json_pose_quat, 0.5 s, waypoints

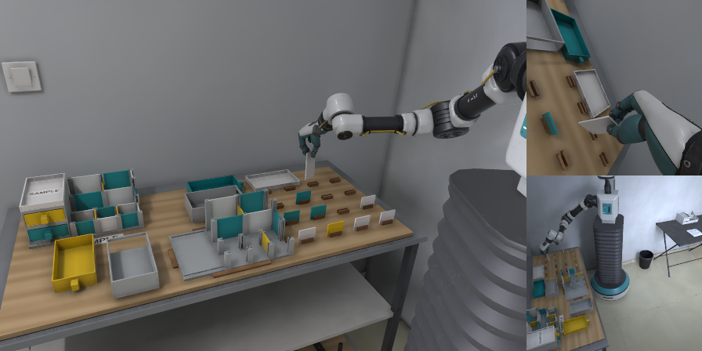R 389 -583 167, -15 -22 -96, 79 -61 1, 0, tips 15 40 124, 23 54 125, 7 55 125, -10 43 56, -22 42 51. Base. Camera 535 656 692, 1 -90 -44, -100 -3 3
{"arm": {"position": [0.389, -0.583, 0.167], "rotation": [0.064, 0.889, 0.437, -0.118], "gripper": 0.000, "thumb": [0.015, 0.040, 0.124], "index": [0.023, 0.054, 0.125], "middle": [0.007, 0.055, 0.125], "ring": [-0.010, 0.043, 0.056], "little": [-0.022, 0.042, 0.051]}, "base": [0.000, 0.000, 0.000]}

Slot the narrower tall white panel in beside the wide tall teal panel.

{"arm": {"position": [0.481, -0.455, 0.206], "rotation": [0.104, 0.715, 0.686, -0.085], "thumb": [0.017, 0.054, 0.119], "index": [0.022, 0.048, 0.123], "middle": [0.006, 0.047, 0.121], "little": [-0.021, 0.041, 0.051]}}
